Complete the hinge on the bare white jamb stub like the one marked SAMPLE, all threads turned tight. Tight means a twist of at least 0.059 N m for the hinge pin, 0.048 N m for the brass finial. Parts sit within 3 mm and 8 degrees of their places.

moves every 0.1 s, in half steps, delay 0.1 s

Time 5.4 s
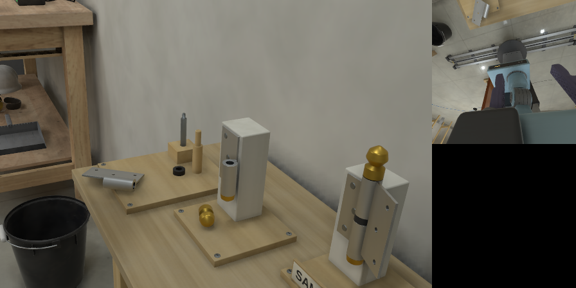C526 R452517377500600500548500413072e384457334

hold
R503502503500496500500
R506508508500488500500
R513520520500476500500
R522532533500464500493
R534546549500454500500
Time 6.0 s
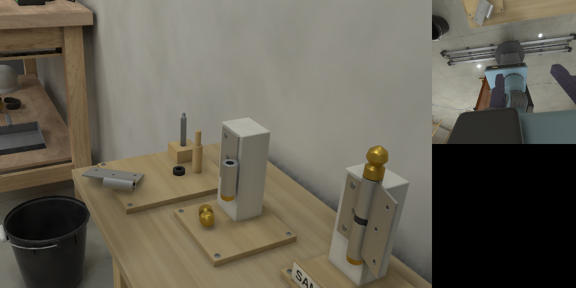C526 R454519381500600500560500420070e387457334

R545560562500444500485
R551570572500440500500
R552574576501442498480
R553574577502444499500
R553574577502444501482
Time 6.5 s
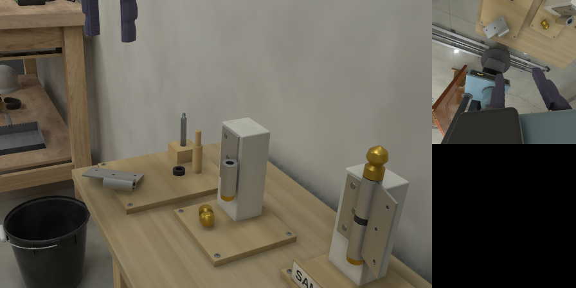C526 R467537398500600500592500460039e409462342

R553574577500444500500
R552576581501442498486
R555576577501440498500
R553572573501438498500
R546564567502442499500
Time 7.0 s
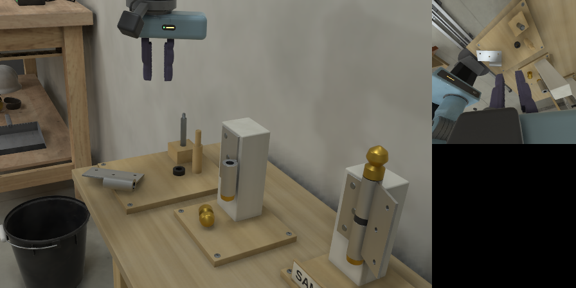C526 R481556419500600500599500513018e434476356

R537552554502450501500
R527534537500462500500
R517522521501474498500
R508510510501486498500
hold
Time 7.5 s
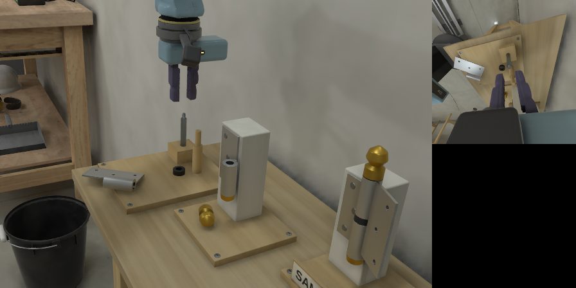C526 R489567430500600500588500548018e447489365

hold
hold
hold
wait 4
R501508498
R503520497
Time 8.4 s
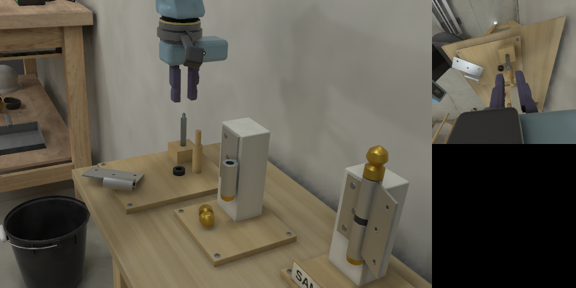C526 R489567430500600500587500549018e447490365

R503532497
R502536499
R501534498
R500530500
R500520500
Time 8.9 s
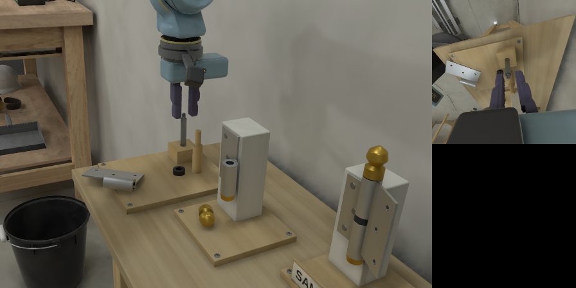C526 R489575429500600500587500549018e449492366

R500512500498500499492
R502504501
R503500503
R503500503
hold
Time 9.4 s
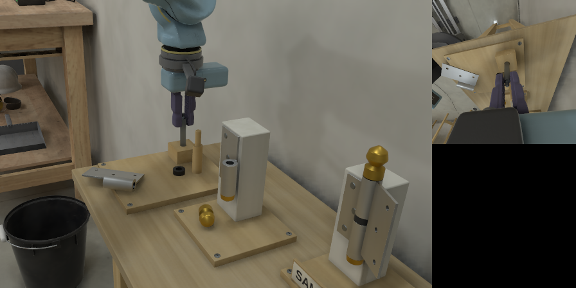C526 R490578430500600499587500549010e450494367

hold
R501500498500500500490
hold
R500500500
hold
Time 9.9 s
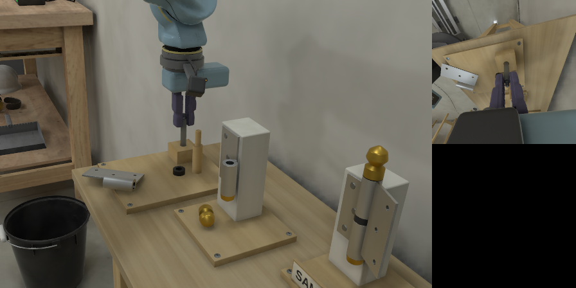C526 R490578430500600499587500549009e450494367

hold
hold
R500494500
R500488500
R500478500
R501470498
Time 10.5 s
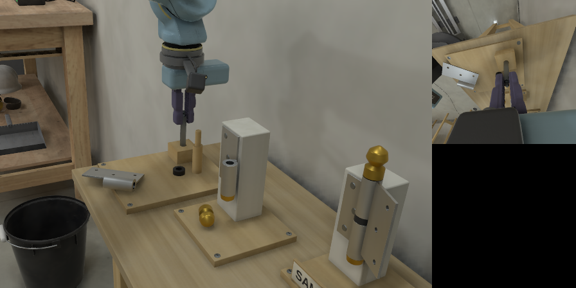C526 R490576430500600499587500549009e450494367

R503456497500498500500
R505446491502496501500e493482481
R510436478500492500500e493478471
R514430463500488500500e489474466
R521426446499482502500
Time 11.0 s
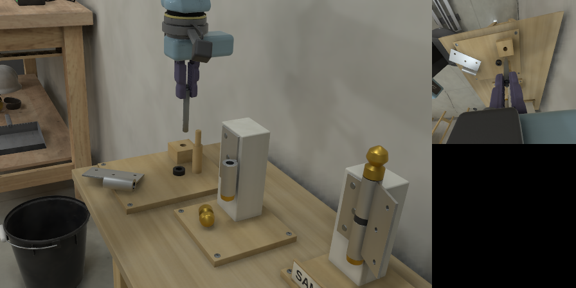C526 R492562426501600500585500553009e448489363

R527430431499478502500
R533438418500478500500
R535448410502476501500
R537458404501476502500
R537470402499476502500
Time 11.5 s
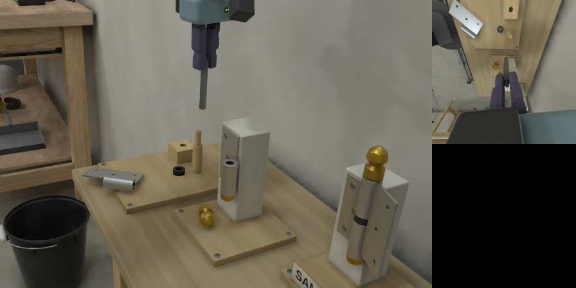C526 R500546405500600501572500570009e444481349

R532488413500476500500
R529502423500476500500
R526518437500480500500
R520532451500484500500
R513536468500490500500
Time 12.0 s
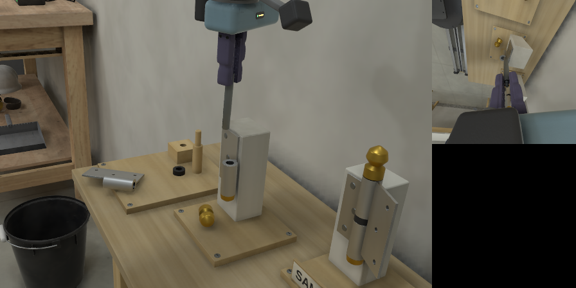C526 R508546384499600501556500583009e444479337

R507532481500492500500
R503524490
R501516496
hold
hold
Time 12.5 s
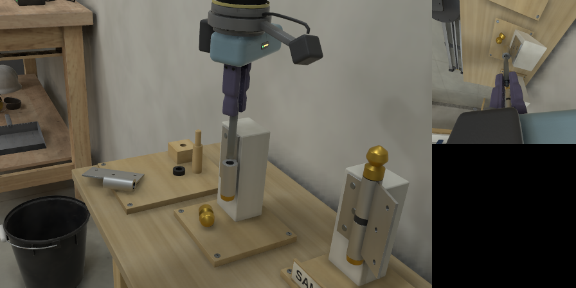C526 R509552381499600501552500586009e446481333

hold
R500500500
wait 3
R499504502
R499508502501500498500
R499510502
R500508500
R500510500
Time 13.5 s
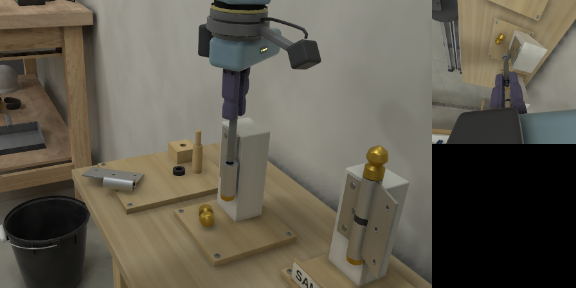C526 R509554381500600501552499586009e446481333

R500510500
R498510499
R500510500
R500510500
R500510500
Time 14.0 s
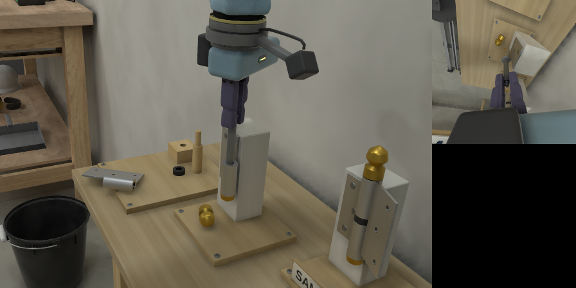C526 R509556381500600501552499586009e447481333

R500508500
R500506500
hold
hold
R499502502500544500500
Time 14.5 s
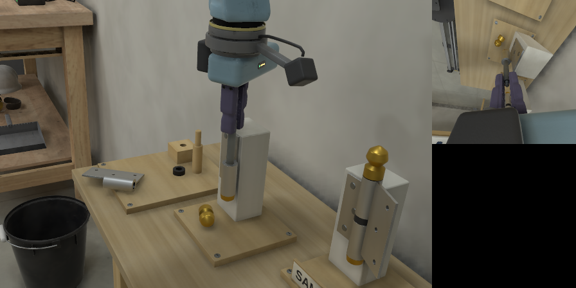C526 R509558381500600501552499586009e448482333

R498502501500590500500e492492514
R497502503500604500500
R497502503500608500500
R499502504500606500500
R499502504500606500500
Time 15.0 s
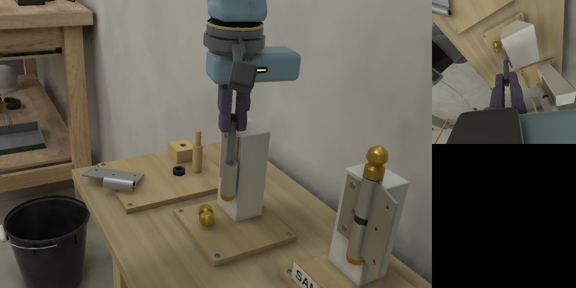C526 R508558382501600501598499520009e445480337

R501502502499608502500
R501502502499608502500
R501502502499606502500
R501502502499608502500
R501502502499610502500
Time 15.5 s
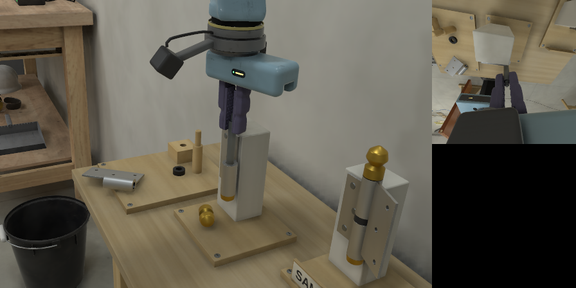C526 R509558383501600501569501427009e442479345

R504502501499610502500
R504502501499612502500
R504502499500612500500e494502521
R502502499500614500500
R502502499499614502500
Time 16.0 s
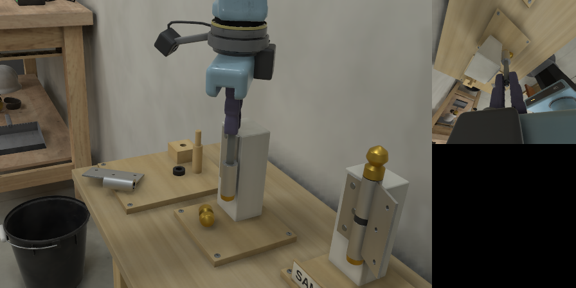C526 R510558383501600501473501404009e440479352

R503502497499614502500
R503502497502614501500
R501502496500614500500
R501502496500614500500
R501502496500612500500
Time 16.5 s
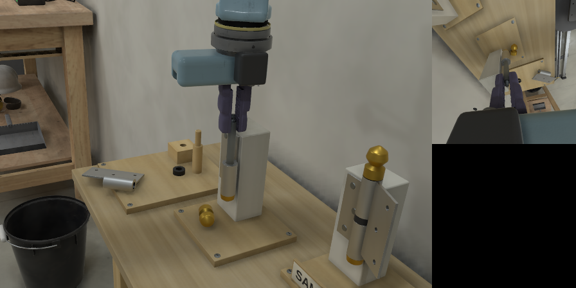C526 R511558382501600500403501478009e438479359

R499502496500612500500
R499502496501612498500
R497502495501612498500e489502524
R497502495501612498500
R497500497501612498500
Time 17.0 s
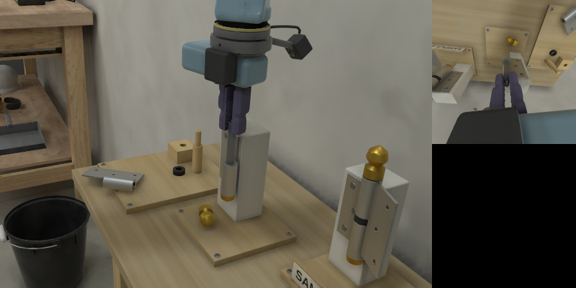C526 R510558381500600501433500574009e435481367

R497500497501612498500
R497500497501612498500
R496500499500586500500
R499500498500542500500
hold
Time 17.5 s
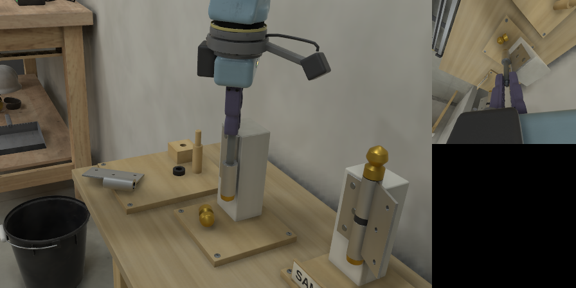C526 R509559381500600501518499598009e432483376

R501500498
hold
R499500496498498499510
R500500494498498499507
R500500492500480500500e499502502
R502500492500446500500
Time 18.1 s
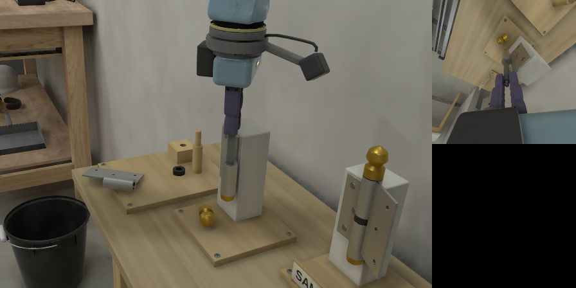C526 R509559381501600501518499598009e431483376

R504500493498418499500
R507500496498402499500
R507500504498394501500
R507500506499392502500
R505500505500392500500
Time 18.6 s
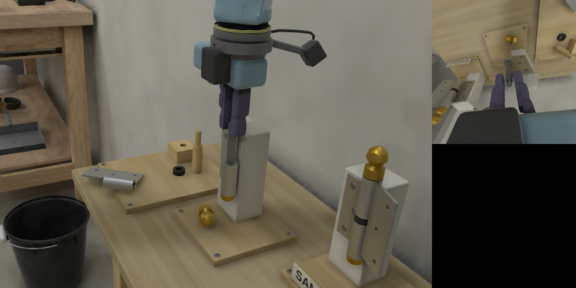C526 R511559381501600500441500580016e434482371

R503500505500392500500
R502500507499394502500
R502502507499392502500
R500500508500394500500
R498500508500392500500
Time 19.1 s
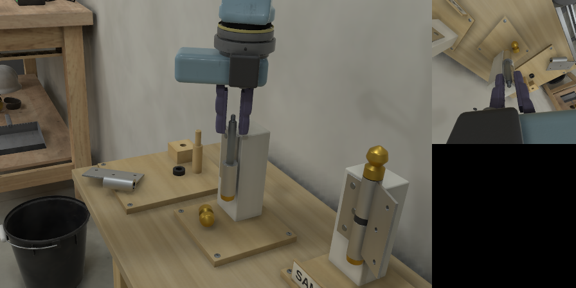C526 R511559382500600501400500492016e437480363

R498500508500392500500
R496500505500392500500
R495500505498394499500
R493500502498392499500
R493500502499392502500
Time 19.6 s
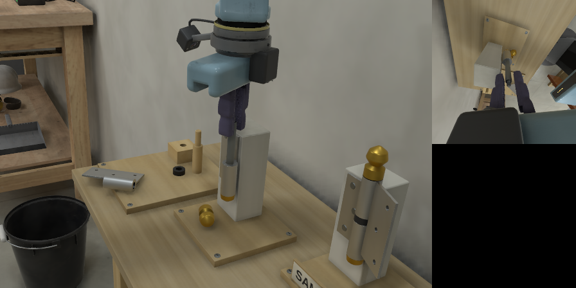C526 R510559384501600500455501411016e439479356

R494500500499394502500
R494502500500392500500
R492500498500392500500
R493500496500392500500
R495500496500392500500
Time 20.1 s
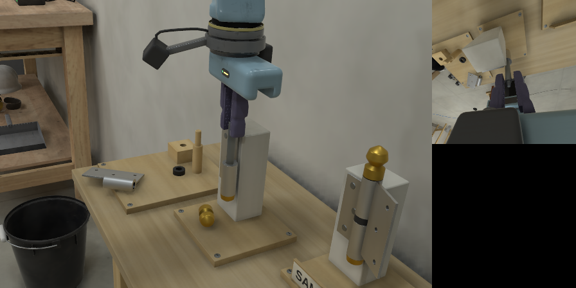C526 R508559384500600501551500414016e441479349

R497500495500400500494
R499500496500436500500
R503500497500478500486
hold
hold
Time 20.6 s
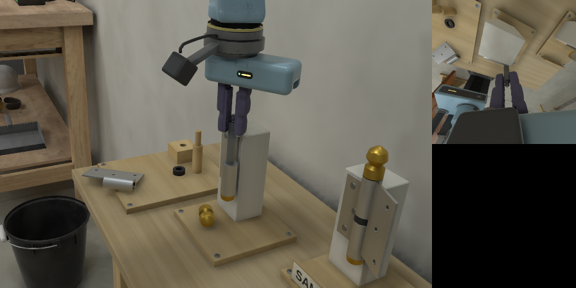C526 R508559382500600500590500457009e442479345

hold
R500500500500508500500
R501500502500544500500
R503500503501584498500
R503500503501606498500
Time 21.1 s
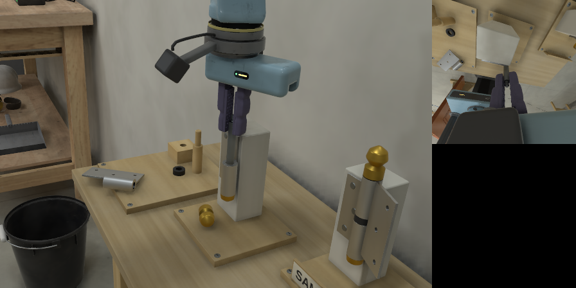C526 R508559383500600501578500438009e442479346

R503500503500614500500e494500521
R504500501500614500500
R504500501500612500500
R504500499500612500500
R504500499500612500500
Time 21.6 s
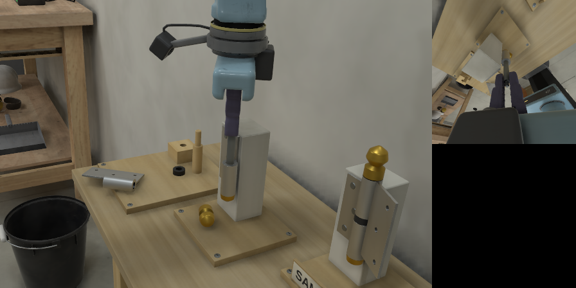C526 R509559383501600500485500401009e440478352

R505500497500614500500
R503500497500614500500
R504500495502612501500
R502500494502612501500
R502500494500612500500
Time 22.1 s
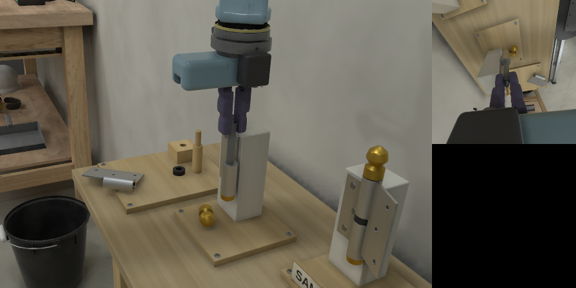C526 R510559383500600501406501466009e438479360

R500500494500612500500
R500500494501616498500
R498500493501612498500
R497500495500612500500e489506526
R495498495500612500500
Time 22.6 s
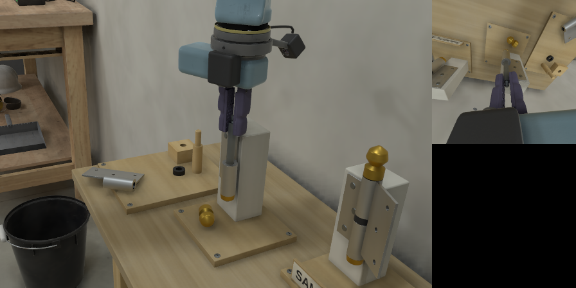C526 R510559382501600501424500564009e435481368

R495498496500614500500
R495498496500608500500
R497498497501586498500
R496498499499564498500
R496498499498550499500
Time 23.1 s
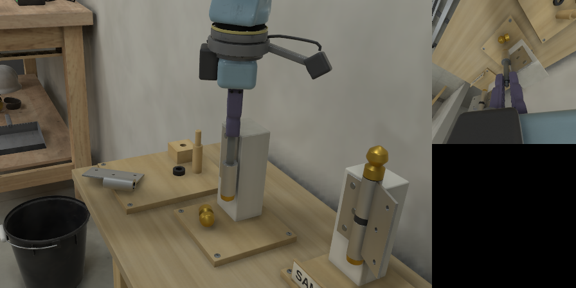C526 R510559381501600501507499600009e432484376

R496498499500548500500e493514525
R496498499500542500500e491524541
R498498499500524500500
hold
hold
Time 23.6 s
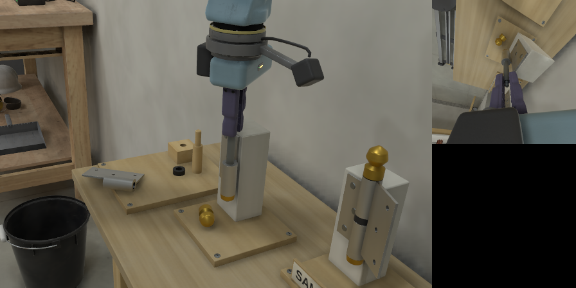C526 R509559381501600501540499592009e430488384

R497498495498498499510e496504507
R498498493500494500507e496506513
R498498493500466500500e499500502
R502500499500432500500
R506500500498414501500
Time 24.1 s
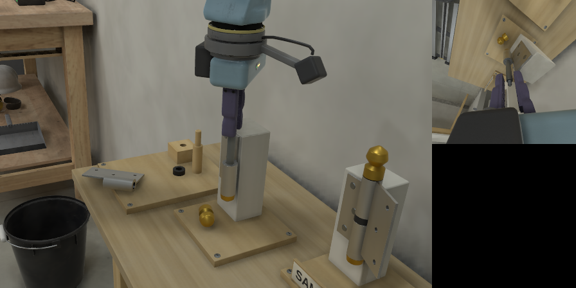C526 R509559380501600501523499597016e430488385

R508500500498400501500
R508502502500392500500
R505500504500388500500
R505498505499386502500
R506500508499386502500
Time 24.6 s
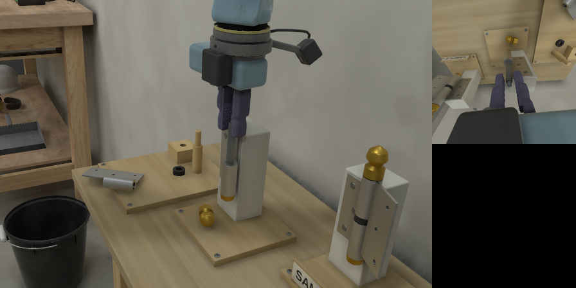C526 R511559381501600500432500573016e433484375

R505500505500388500500
R500500506500390500500
R500500508499386502500
R500500508499388502500
R498502506500386500500
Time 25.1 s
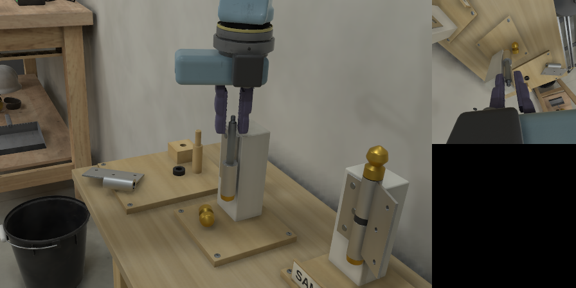C526 R511559383500600501403501477016e436481366

R495500505500386500500
R495500505498388499500
R495500505498388499500
R493500502499388502500
R492500500499388502500
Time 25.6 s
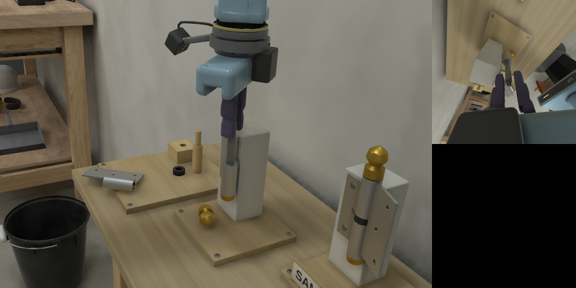C526 R510559384501600500473501404016e438479359

R492502500500386500500
R492500498500386500500
R495500496500390500500
R495500495500390500500
R497500495500406500494
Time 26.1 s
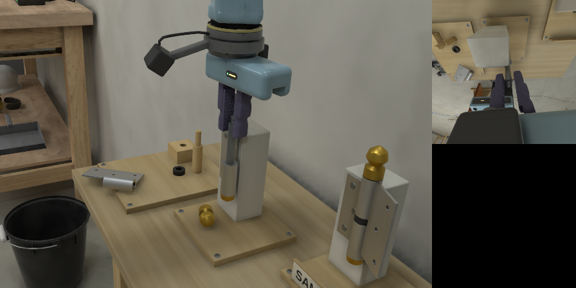C526 R508559383500600501570500429016e440478351

R501498496500446500500
R503500497500482500486
hold
hold
R500500500500502500500
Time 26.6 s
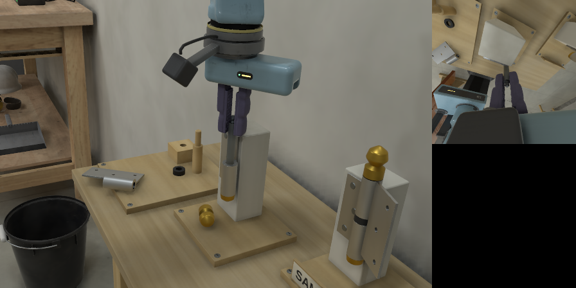C526 R508559382500600501590500457009e441478348

R500500500500514500500
R501500502500554500500
R501500502500592500500
R503500503500608500500
R503500503500612500500
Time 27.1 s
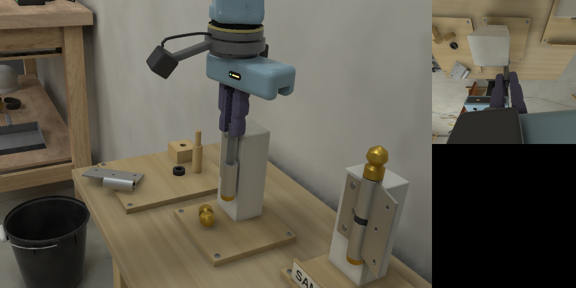C526 R509559383500600501560500420009e440478350

R504500501500612500500
R504500501500612500500
R504500499500614500500
R505500497500612500500
R505500497500612500500
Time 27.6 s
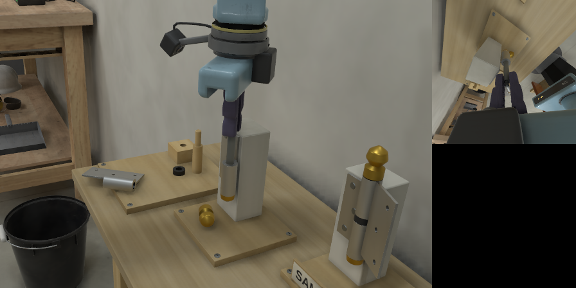C526 R510559383500600501460501408009e438479358

R503500497500612500500
R503500497500614500500
R502500494501612498500
R502500494501612498500
R500500494500612500500
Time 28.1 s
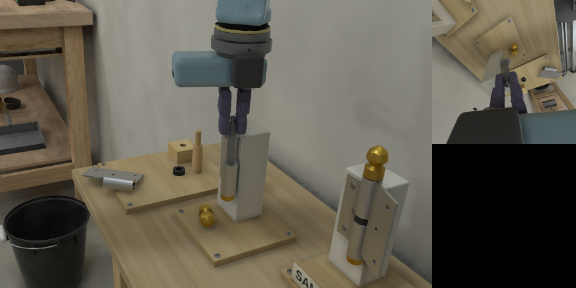C526 R511559382501600501401501489009e435481366

R498500493500614500500
R497500495501614498500
R497498495501614498500
R495498495500612500500
R495498496500612500500e489514532
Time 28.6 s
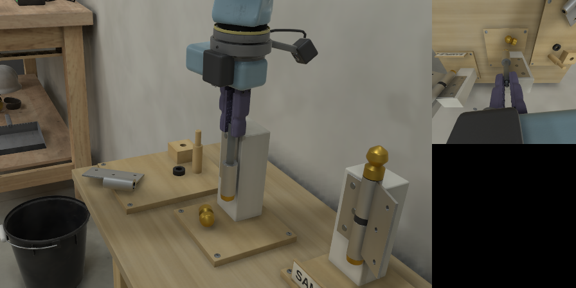C526 R510559381500600501443500582009e433484375

R495498496501612498500
R494498498501614498500
R494498498498604499500
R496498499498562499500
hold
